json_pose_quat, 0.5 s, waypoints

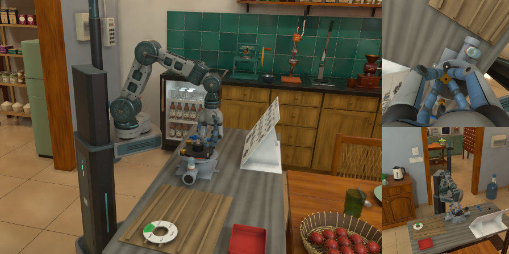R 212 -389 164, 0 1 -100, -33 94 0, 19, tips 0 -18 157, 20 0 157, 0 20 157, -19 0 157. Base. Camera -637 -1403 705, 56 76 -34, 81 -58 3
{"arm": {"position": [0.212, -0.389, 0.164], "rotation": [0.001, -0.168, 0.986, 0.003], "gripper": 0.019, "thumb": [0.000, -0.018, 0.157], "index": [0.020, 0.000, 0.157], "middle": [0.000, 0.020, 0.157], "ring": [-0.019, 0.000, 0.157]}, "base": [0.000, 0.000, 0.000]}

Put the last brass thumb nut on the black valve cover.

{"arm": {"position": [0.206, -0.393, 0.160], "rotation": [0.001, -0.168, 0.986, 0.002], "gripper": 0.005, "thumb": [0.000, -0.005, 0.150], "index": [-0.001, 0.000, 0.146], "middle": [0.001, -0.003, 0.144], "ring": [0.001, 0.000, 0.146]}}
